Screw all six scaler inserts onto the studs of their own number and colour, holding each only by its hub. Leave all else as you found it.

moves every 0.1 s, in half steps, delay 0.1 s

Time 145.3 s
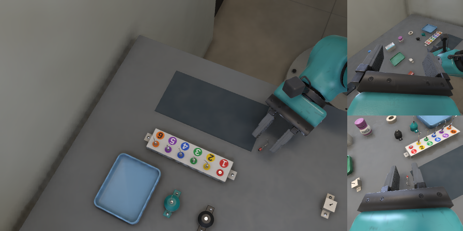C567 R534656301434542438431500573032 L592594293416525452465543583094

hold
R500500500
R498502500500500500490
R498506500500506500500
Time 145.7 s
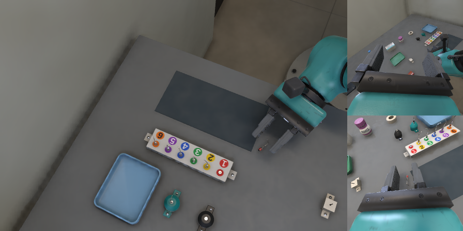C567 R534656301434542438432500573032 L592594293416525452465543583094

R498512500500512500500
R498518498500516500500
R496522497500518500500
R498520498500512500500
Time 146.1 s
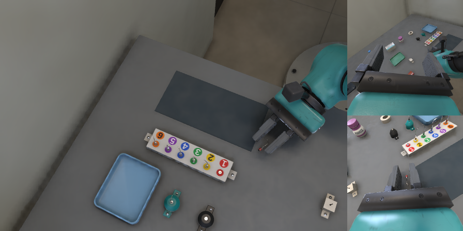C567 R533659300428542444439500579022 L592594293416525452465543583094

R500514498500506500500
R500510500
R500506500
hold
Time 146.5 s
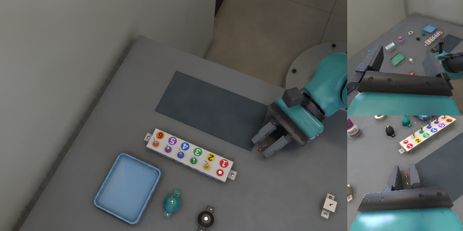C567 R533662300426542448442500582022 L592594293416525452465543583094

hold
hold
R500502500500500500478
hold
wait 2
